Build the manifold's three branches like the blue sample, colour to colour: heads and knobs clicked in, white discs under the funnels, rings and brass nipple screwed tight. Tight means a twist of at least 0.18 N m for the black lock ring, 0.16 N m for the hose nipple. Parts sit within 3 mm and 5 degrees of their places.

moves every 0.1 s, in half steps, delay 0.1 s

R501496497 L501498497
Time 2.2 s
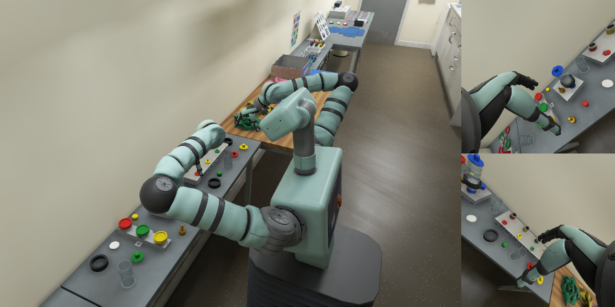C534 R520674560500600500410500543080t513490603i518589604m503590605e615618549 L464671478500600500590500457081t513510603i518411604m503410605e457630399

B504499494
B515497480
B529493462
B539491449
B542490445
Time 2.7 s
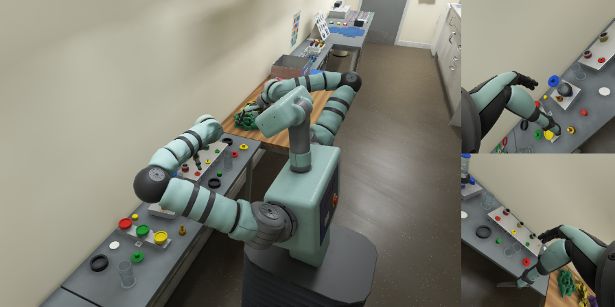C534 R524673568500600500414499550080t513490603i518589604m503590605e615618551 L462670491500600500586501450081t513510603i518411604m503410605e449630410

B539490449
B530493461
B516496478
hold
hold
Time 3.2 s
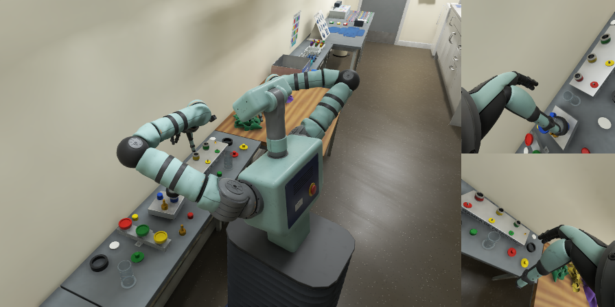C534 R529674587500600499422500562080t513490603i518589604m503590605e620618553 L457672519500600499578499438081t513510603i518411604m503410605e432629442

hold
hold
hold
hold
hold
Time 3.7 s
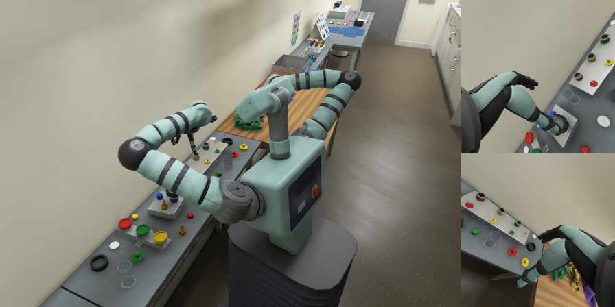C534 R529674586500600499422501562080t513490603i518589604m503590605e619618554 L457671518500600500579500438081t513510603i518411604m503410605e432630442

hold
hold
hold
hold
hold
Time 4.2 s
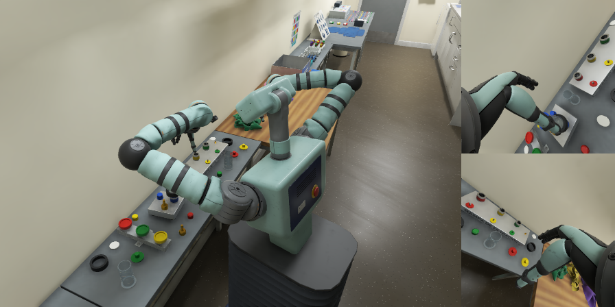C534 R529674585500600500422500562080t513490603i518589604m503590605e619618554 L457671518500600500579500438081t513510603i518411604m503410605e432630442

hold
hold
hold
hold
R501496496
R501494496
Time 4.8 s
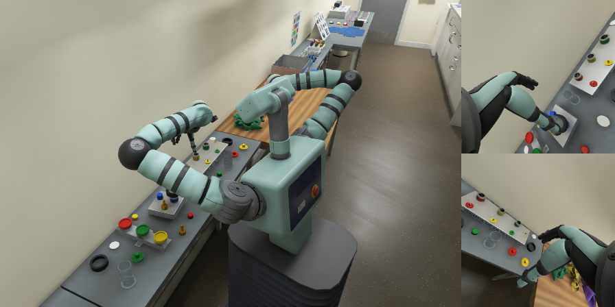C534 R529674585500600500422500562080t513490603i518589604m503590605e619618554 L457671518500600500579500438081t513510603i518411604m503410605e432630442

hold
hold
hold
L484512484500506500500t500495501i500505501m500505500
L466528469500512500500t500490501i500510501m500511500
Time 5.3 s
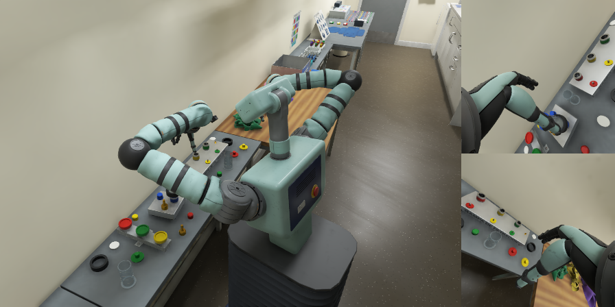C534 R529673585500600500422500562080t513490603i518589604m503590605e620618554 L457671517500600500578500438081t513510603i518411604m503411605e432630442

R501496496 L448542454500516500500t500492501m500512500
L436552444500520500500t500495500m500505500
L431558441500522500500t500498500
L431558441500522500500t500486501i500509501m500504500
L434558443500522500500t500498500i500502500m500502500
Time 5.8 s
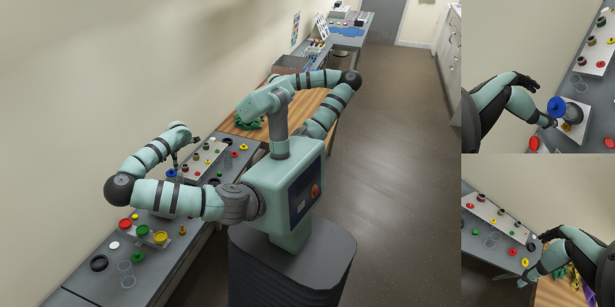C534 R529673585500600500422500562080t513490603i518589604m503590605e620618553 L441685504500600500566500425067t513500605i518421605m503421605e425645421

L434558443500524500500t500489500i500507500m500504500
L432558443500524500500t500504499i500498499m500499500
L432558443501522502500m500499500
L434558443501522502500m500499500
L434558444500522500500i500498500
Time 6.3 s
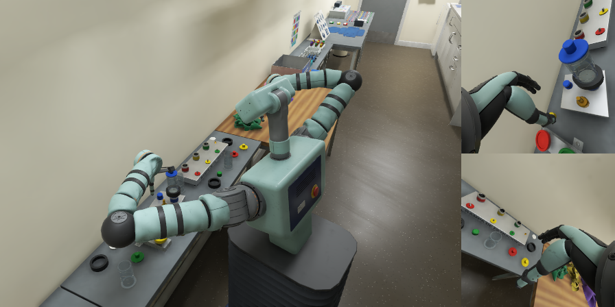C534 R529673585500600500422500562080t513490603i518589604m503590605e620618553 L422702489500600500548500412060t513496604i518425605m503423605e430656396

L434556444500522500500
L437554448501522502500
L446546455501520502500
L458536464501516502500
L473522476498510501500
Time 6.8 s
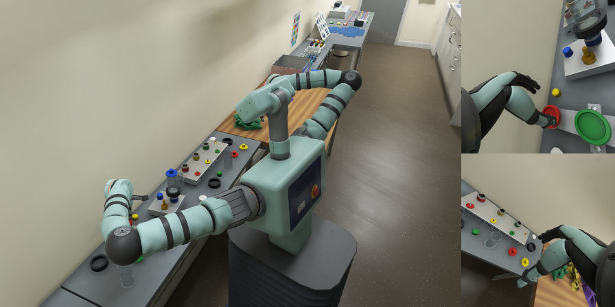C534 R529673585500600500422500562080t513490603i518589604m503590605e620618554 L405717475500600501530500405062t513498604i518423605m503423605e435659385

L485510486498504501500
hold
L502498499
hold
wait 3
L502494499500502500500
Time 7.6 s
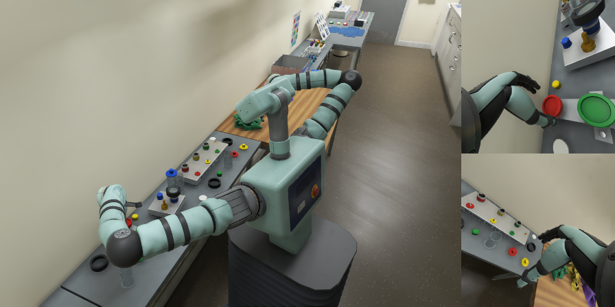C534 R529673585500600500422500562080t513490603i518589604m503590605e620618554 L402720473500600500527500404062t513498604i518423605m503423605e435660384

hold
hold
L504496499
hold
hold
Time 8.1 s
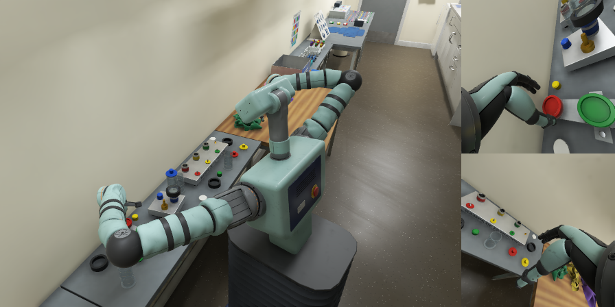C534 R529673585500600500422500562080t513490603i518589604m503590605e620618554 L402720473500600500526500404062t513498604i518423605m503423605e435660384

hold
R496496499498500505500
R484496497493500511500e502522525
R473496497487498517500e502540542
R459496493483496523500e497550554
R444494485478492527500e489558565
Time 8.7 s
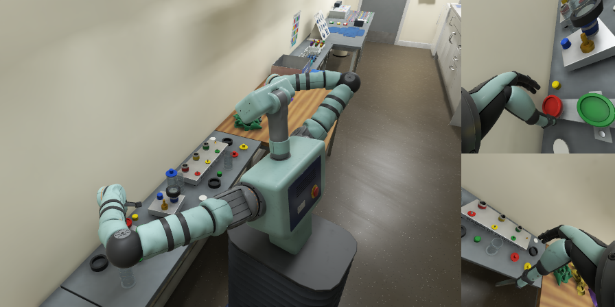C534 R525673584493600494421498562080t513490603i518589604m503590605e620622558 L402720472500600500526500404062t513498604i518423605m503423605e435660384

R428492474474488528500e471566576
R408488460472484529500e448568583
R392484438473480526500e419560585
R381480414473474520500e397544580
R379476388477468514500e369526569
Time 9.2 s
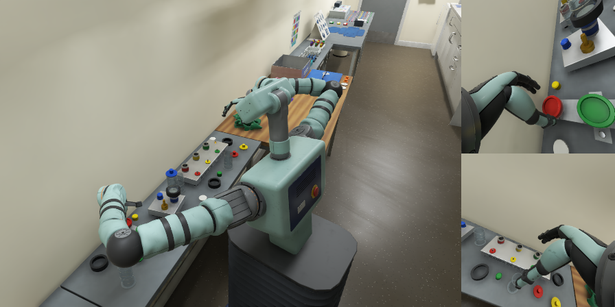C534 R502671574471590468415492553080t513490603i518589604m503590605e609639578 L402720473500600500526500404062t513498604i518423605m503423605e435660384

R381474363484464508500e350502550
R393476342492462503500e336472523
R410484330503464497500e333450494
R430496327512466492500e340430464
R449510335522470490500e355414436
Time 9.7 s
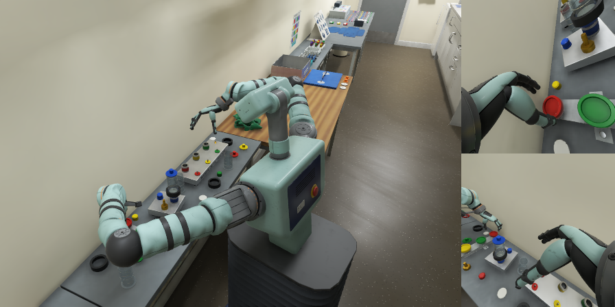C534 R472666536483585450403494523080t513490603i518589604m503590605e568636588 L402720473500600500526500404062t513498604i518423605m503423605e435660384

R466522353531476491500e374410412 L502496499
R478530376535482492500e396412394
R488534405537486496500e422422390
R493534431537490498500e445430390
R497532454534494499500e460446397
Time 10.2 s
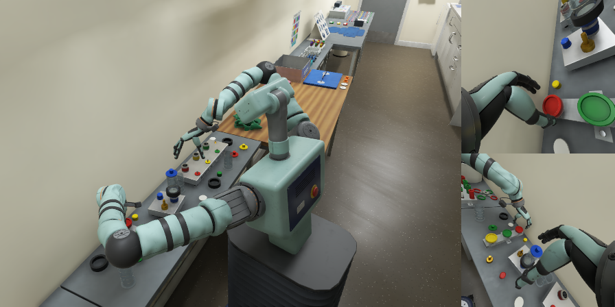C534 R463673499500597474400500501080t513490603i518589604m503590605e536612563 L402720472500600500526500404062t513498604i518423605m503423605e435660384

R497526472528496503500e472462414
R497518484522498503500e482474434
R499510492515500501500e489484455
hold
R504498501503500501500
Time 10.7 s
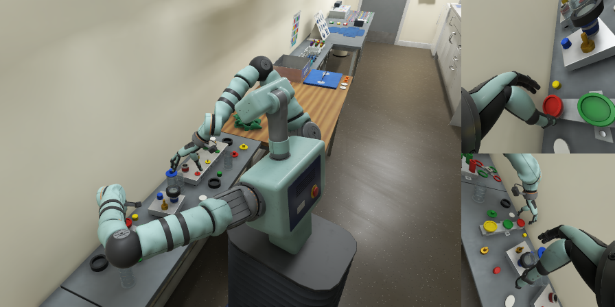C534 R461680492501600499400501497080t513490603i518589604m503590605e530601542 L402720472500600500526500404062t513498604i518423605m503423605e435660384

hold
hold
hold
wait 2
R505498502
hold
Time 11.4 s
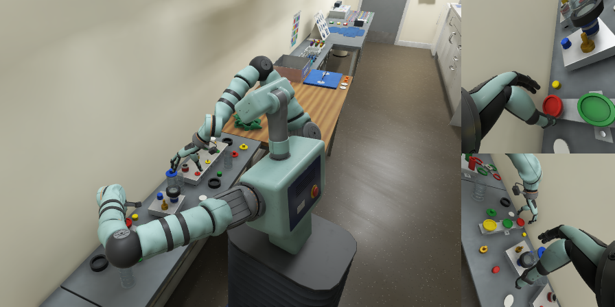C534 R461681492500600500400500497080t513490603i518589604m503590605e530601541 L402720472500600500526500404062t513498604i518423605m503423605e435660384

hold
hold
R502514499500498500500t500505501i500495501m500494500
R502532499500494500500t500511501i500489501m500489500
R503540501500492500500t500511501i500488501m500488500
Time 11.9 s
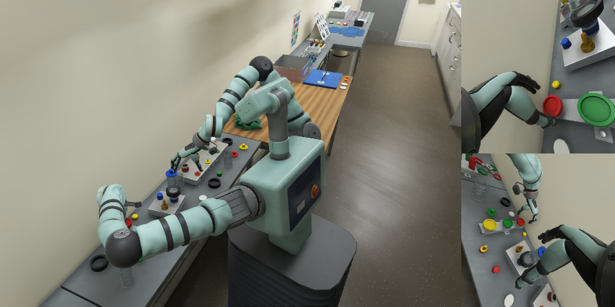C534 R461682492500600500400500497080t513491604i518588605m503588605e529602541 L402720472500600500526500404062t513498604i518423605m503423605e435660384

R503540501498494501500t500512500i500489500m500488500
R503530501498496501500t500511500i500489500m500488500
R504526499500496500500t500512500i500489500m500488500
R504554499501490502500t500507500i500497500m500498500
R503586501501486502500t502526495i500485497m500492498
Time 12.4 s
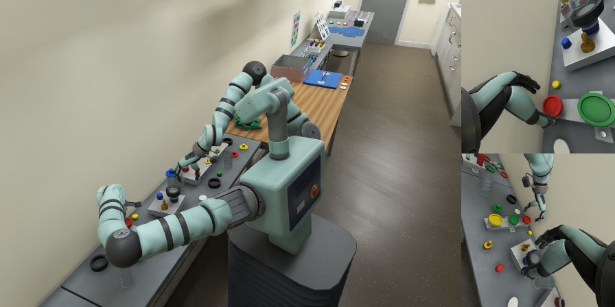C534 R461692492500600500400500491048t513509605i518569606m503569605e524607543 L402720473500600500526500404062t513498604i518423605m503423605e435660384

R501600502500484500500t500502500i500497500m500497500
R503600501500484500500t500510498i500491499m500494499
R504590501498484501500t499491501i500504501m500500501
R504576499498486501500e470574519
R504556499501492502500
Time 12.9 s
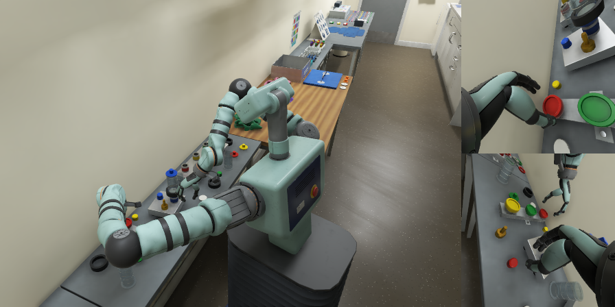C534 R461718492501600500403500477027t513521603i518560605m504563605e512628549 L402720473500600500526500404062t513498604i518423605m503423605e435660384

R504536499
R503516501
hold
hold
hold
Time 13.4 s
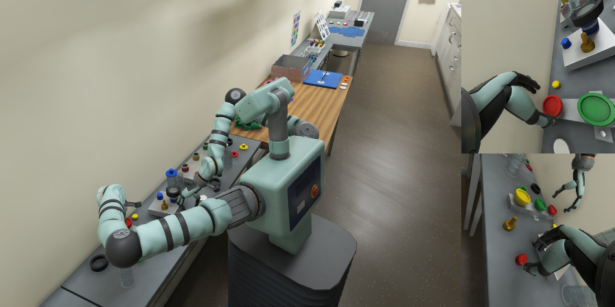C534 R461728492500600500404500473037t512515604i518564605m503564605e508636551 L402720472500600500526500404062t513498604i518423605m503423605e435660384

hold
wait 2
R504518499
R504536499
R502538499
R501532502t500503500i500497500m500497500
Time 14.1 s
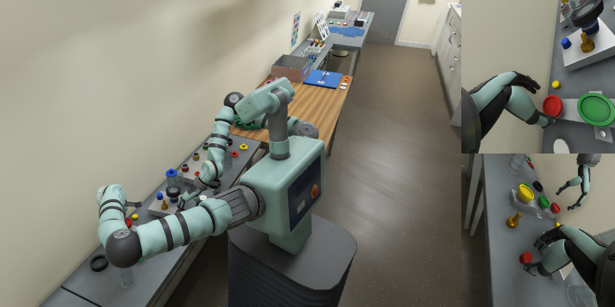C534 R461733492500600500404500473037t512515604i518564605m503564605e507641551 L402720472500600500526500404062t513498604i518423605m503423605e435660384

R503522501t500505500i500495500m500495500
R504512499500500500500i500495500m500495500
Rt500504500i500495500m500495500
R503498501t500503500i500495500m500495500
Rt500503500i500495500m500495500
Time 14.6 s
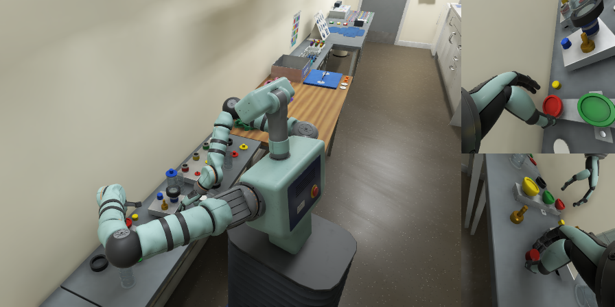C534 R461738492500600500404500473025t513520604i518558605m504558605e506647552 L402720472500600500526500404062t513498604i518423605m503423605e435660384

Rt500503500i500495500m500495500
Rt500503500i500495500m500495500
Rt500499500i500499500m500495500
hold
Rt500505499i500496499m500499499
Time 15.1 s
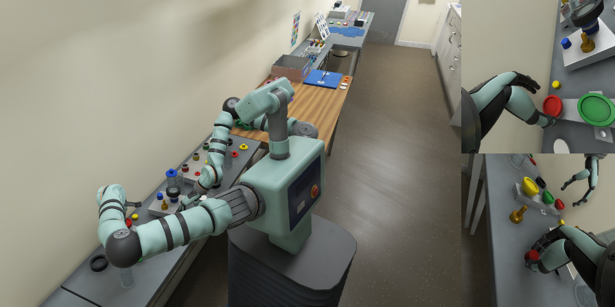C534 R461738492500600500404500473019t513520604i518553606m503551606e506646552 L402720472500600500526500404062t513498604i518423605m503423605e435660384

R504492501t501511498i500493498m500499499
R508470504t501508499i500495499m500500499e506470498
R511442509t501508499m500499499e515446501
R524422521t501508498i499495498m500498499e532428514
R536414538i499494498e552420529
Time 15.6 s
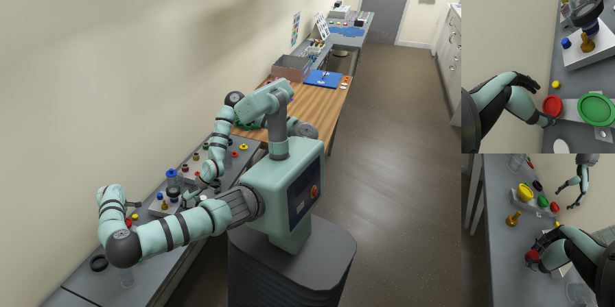C534 R463730494500600500404500473017t513522604i518553606m503552605e508640552 L402720472500600500526500404062t513498604i518423605m503423605e435660384

R539422558t501509498i499493498m500497499e567422540
R535440577t501510498i500492498
R526462593
R516482602
R508492607t501510497
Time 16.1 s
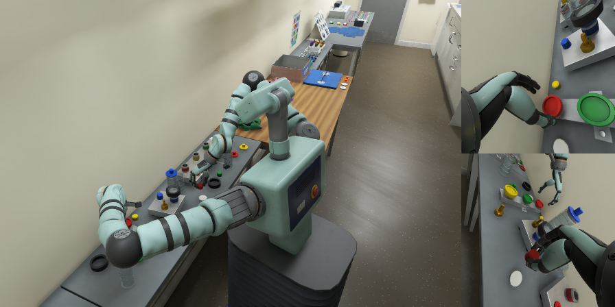C534 R471714513500600500404500473017t513522604i518552606m503552605e526623564 L402720472500600500526500404062t513498604i518423605m503423605e435660384

R499498608
R492504604e528484507
R484508601e507480491
R481510591
R482514576
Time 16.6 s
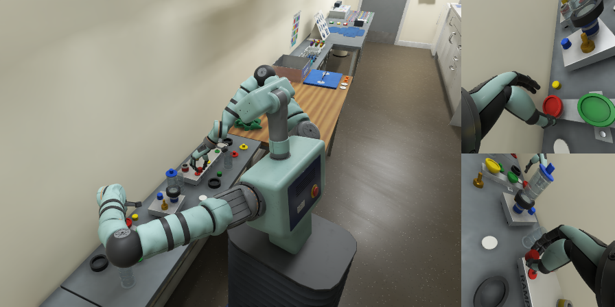C534 R468715542500600499404500473017t513523604i518552606m503552605e538619570 L402720472500600500526500404062t513498604i518423605m503423605e435660384

R487518549
R494520525
R499512509
R503502501
hold
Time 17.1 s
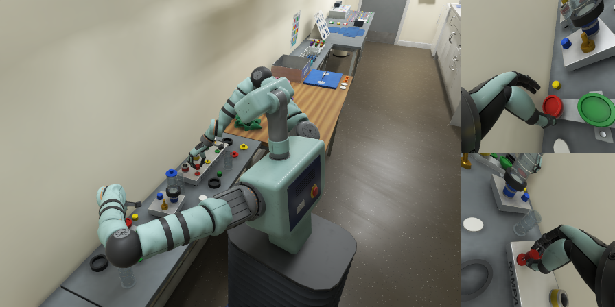C534 R465720552500600500404500473017t513523604i518552606m503552605e535621570 L402720473500600500526500404062t513498604i518423605m503423605e435660384

hold
hold
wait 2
R503510497
R503524497
R502526499
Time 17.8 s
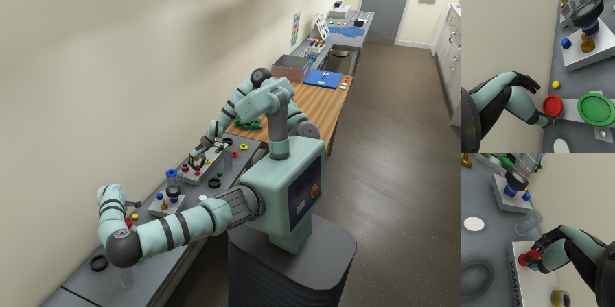C534 R465722551500600500404500473017t513523604i518552606m503552605e535622571 L402720472500600500526500404062t513498604i518423605m503423605e435660384

R503520501
R502510499
R504504499i499491497
hold
hold
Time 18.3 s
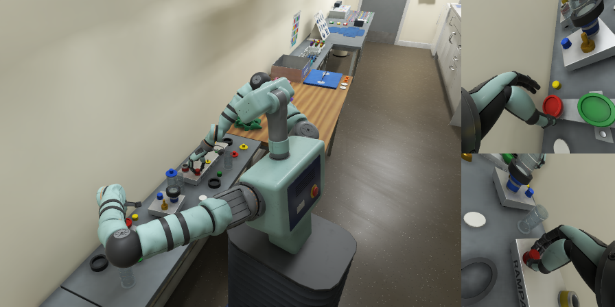C534 R465726551500600500404500473016t512523604i518552606m503552605e535628574 L402720473500600500526500404062t513498604i518423605m503423605e435660384

Rt502513497i499489496m500496499
R504502499t504524492i499482493m501492497
R504508499t505534485i498476488m501489495
R504510499t505534484i498476488
R504512499t507535483i497475487m500488494
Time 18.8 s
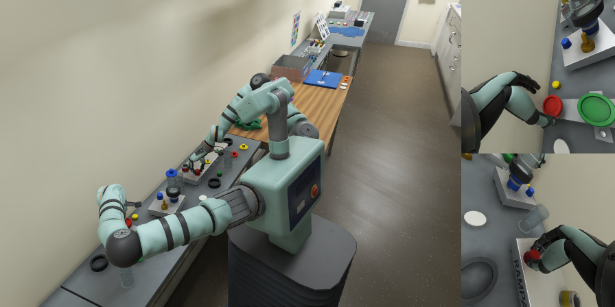C534 R465727551500600500404500473014t510524604i519551605m504551605e535629575 L402720473500600500526500404062t513498604i518423605m503423605e435660384

R504518499i497476488
R504522501
R504524501t508535483i498477489m501488495
R504522501
hold
